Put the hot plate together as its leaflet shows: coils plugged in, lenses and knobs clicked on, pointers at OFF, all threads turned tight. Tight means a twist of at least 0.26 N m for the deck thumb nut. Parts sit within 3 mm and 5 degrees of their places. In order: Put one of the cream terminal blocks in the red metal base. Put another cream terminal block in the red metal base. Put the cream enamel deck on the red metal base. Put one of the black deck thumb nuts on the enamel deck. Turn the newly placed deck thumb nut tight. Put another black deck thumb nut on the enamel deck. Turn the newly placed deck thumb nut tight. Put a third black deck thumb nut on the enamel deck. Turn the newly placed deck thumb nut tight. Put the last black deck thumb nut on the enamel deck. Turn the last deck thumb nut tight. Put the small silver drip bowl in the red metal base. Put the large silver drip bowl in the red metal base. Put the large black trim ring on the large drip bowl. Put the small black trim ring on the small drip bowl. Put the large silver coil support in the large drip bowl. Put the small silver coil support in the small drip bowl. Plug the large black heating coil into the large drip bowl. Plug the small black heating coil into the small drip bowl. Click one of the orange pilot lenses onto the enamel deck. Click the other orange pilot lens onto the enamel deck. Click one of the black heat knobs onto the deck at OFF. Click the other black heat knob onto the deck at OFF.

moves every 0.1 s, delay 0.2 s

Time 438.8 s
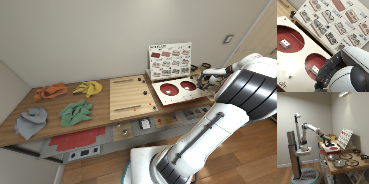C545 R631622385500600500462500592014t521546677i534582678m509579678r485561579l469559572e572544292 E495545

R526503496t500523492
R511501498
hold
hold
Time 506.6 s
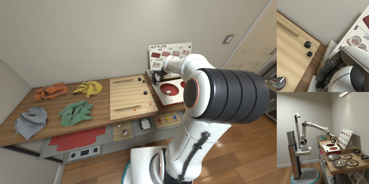C545 R538632410500600500488500599013t516549676i534583678m509584678r486558583l470558576e538533281 E495545

R502501500500520499500
R502501500500521499500t516541483i497483493r499502498
R501500500500521499500
R501500500500522499500t519540483r499502499
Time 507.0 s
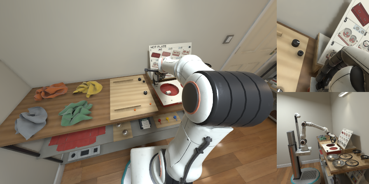C545 R538632410500600501518499598010t512550676i534581677m508583678r486559580l469559573e536532279 E495545

R501500501500525499500
R501500501500526499500t522539483i495484493
R502499501500526499500t524540483
R502499501500526499500t526540483
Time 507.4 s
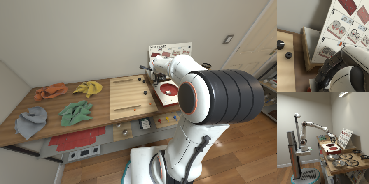C545 R537632410500600501550499587008t509552675i535579677m508583678r485560580l469559573e534533282 E495545

R503499501499527499500t528540483m500478489
R503499500499525499500
R503499499500516500500t530540482m498476488
R504500499500508500500
